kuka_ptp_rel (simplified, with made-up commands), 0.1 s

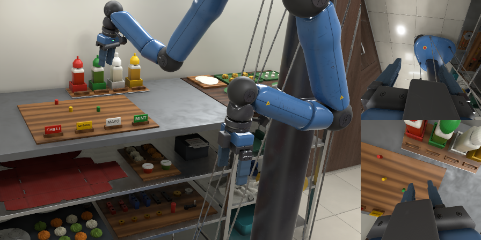R joints 57 25 97 0 -111 -1, 359 -653 181, 10 -16 -98, -84 -55 1, 34. L joints 0 -33 145 0 -112 0, 222 216 114, 0 0 -100, 0 -100 0, 94. Torso joints 753. Base. Camera 779 1113 673, -37 -85 -38, -92 38 7

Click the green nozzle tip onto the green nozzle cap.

R: PTP_REL {A1 -2.33, A2 -2.26, A3 0.73, A4 -0.18, A5 1.36, A6 0.04}
